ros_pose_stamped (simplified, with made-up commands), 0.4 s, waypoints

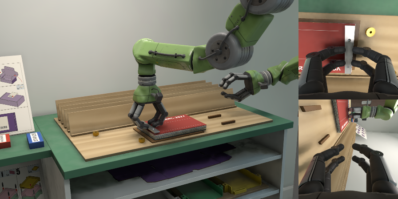R 445 -37 931, 26 94 -21, 1 22 98, 19, tips 18 -17 147, 18 17 147, -18 17 147, -18 -18 147. L 396 317 856, 0 0 -100, -1 100 0, 13, tips 18 16 130, 18 -14 130, -18 -14 130, -18 15 131. Base. Camera -649 799 1257, 88 -41 -25, -43 -90 -3
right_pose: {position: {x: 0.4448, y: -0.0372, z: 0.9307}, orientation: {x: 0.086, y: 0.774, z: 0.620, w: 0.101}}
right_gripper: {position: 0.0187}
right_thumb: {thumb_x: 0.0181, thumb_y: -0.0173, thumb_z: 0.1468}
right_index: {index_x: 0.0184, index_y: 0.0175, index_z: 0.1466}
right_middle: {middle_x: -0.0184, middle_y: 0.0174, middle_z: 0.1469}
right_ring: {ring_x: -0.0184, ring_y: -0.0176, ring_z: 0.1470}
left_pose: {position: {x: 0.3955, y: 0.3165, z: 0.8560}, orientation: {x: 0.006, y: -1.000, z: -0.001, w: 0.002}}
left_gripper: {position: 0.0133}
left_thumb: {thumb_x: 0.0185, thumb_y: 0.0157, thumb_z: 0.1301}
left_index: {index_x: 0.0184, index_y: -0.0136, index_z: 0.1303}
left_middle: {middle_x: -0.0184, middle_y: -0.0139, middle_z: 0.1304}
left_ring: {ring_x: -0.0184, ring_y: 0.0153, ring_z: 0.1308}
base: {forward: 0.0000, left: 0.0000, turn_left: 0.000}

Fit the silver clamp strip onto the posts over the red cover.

right_pose: {position: {x: 0.4447, y: -0.0371, z: 0.9307}, orientation: {x: 0.086, y: 0.773, z: 0.620, w: 0.101}}
right_gripper: {position: 0.0190}
right_thumb: {thumb_x: 0.0181, thumb_y: -0.0171, thumb_z: 0.1463}
right_index: {index_x: 0.0184, index_y: 0.0177, index_z: 0.1466}
right_middle: {middle_x: -0.0184, middle_y: 0.0173, middle_z: 0.1469}
right_ring: {ring_x: -0.0184, ring_y: -0.0173, ring_z: 0.1469}
left_pose: {position: {x: 0.3950, y: 0.3160, z: 0.8533}, orientation: {x: 0.006, y: -1.000, z: -0.001, w: 0.002}}
left_gripper: {position: 0.0000}
left_thumb: {thumb_x: 0.0185, thumb_y: 0.0118, thumb_z: 0.1279}
left_index: {index_x: 0.0184, index_y: -0.0057, index_z: 0.1262}
left_middle: {middle_x: -0.0184, middle_y: -0.0060, middle_z: 0.1263}
left_ring: {ring_x: -0.0184, ring_y: 0.0054, ring_z: 0.1258}
